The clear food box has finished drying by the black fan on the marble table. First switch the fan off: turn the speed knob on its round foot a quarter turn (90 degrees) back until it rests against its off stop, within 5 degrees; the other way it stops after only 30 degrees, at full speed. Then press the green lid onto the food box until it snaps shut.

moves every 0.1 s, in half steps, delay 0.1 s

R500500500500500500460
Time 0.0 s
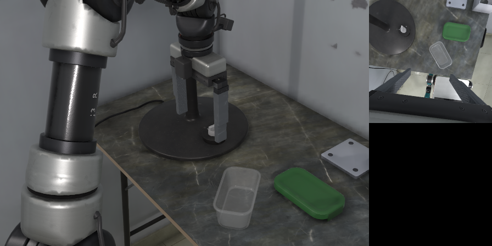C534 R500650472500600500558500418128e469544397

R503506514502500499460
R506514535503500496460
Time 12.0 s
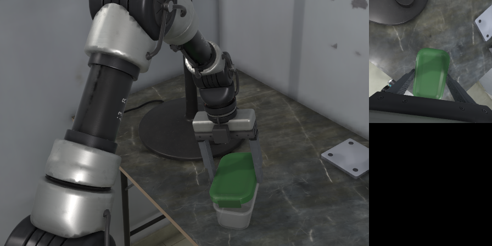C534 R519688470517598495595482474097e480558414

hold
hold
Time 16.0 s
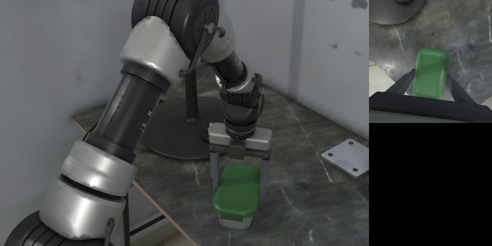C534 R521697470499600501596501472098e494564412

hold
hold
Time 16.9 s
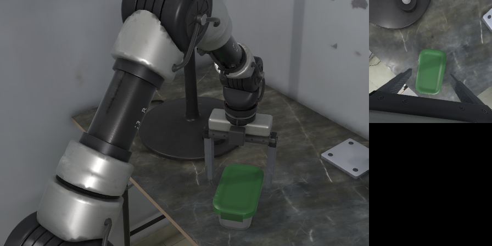C534 R521685470499600501596501472122e491559408

R500416500
R500438500
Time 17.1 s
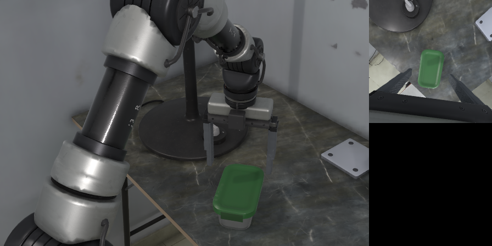C534 R521675470499600502596501472122e488555404

R500466500
hold
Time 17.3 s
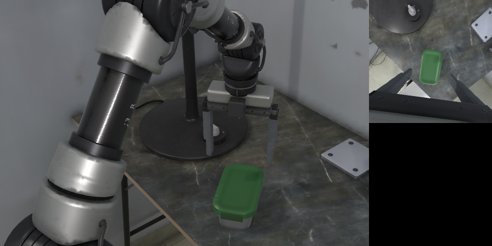C534 R521669470499600501596501472122e487552402

hold
hold
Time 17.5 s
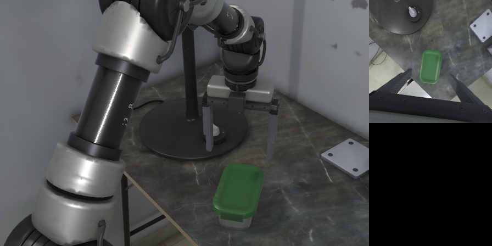C534 R521667470499600501596501472122e486552401

hold
R500500500
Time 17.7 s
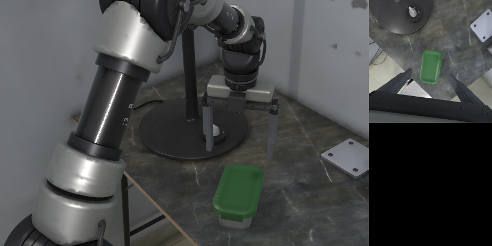C534 R521667470499600501596501472122e486552401

hold
hold
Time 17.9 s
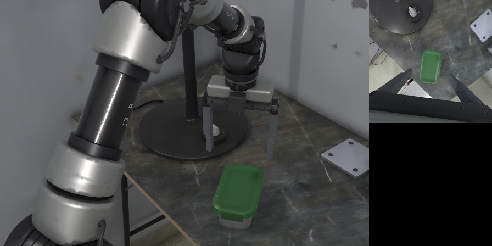C534 R521667470499600501596501472122e486552401

hold
hold
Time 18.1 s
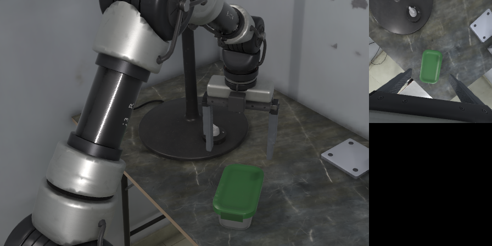C534 R521667470499600501596501472122e486552401

hold
hold
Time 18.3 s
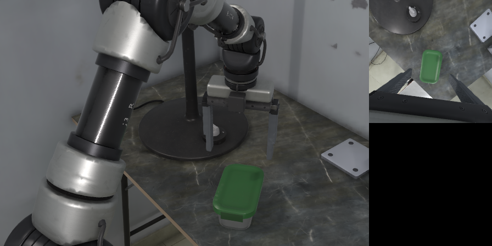C534 R521667470499600501596501472122e486552401

done
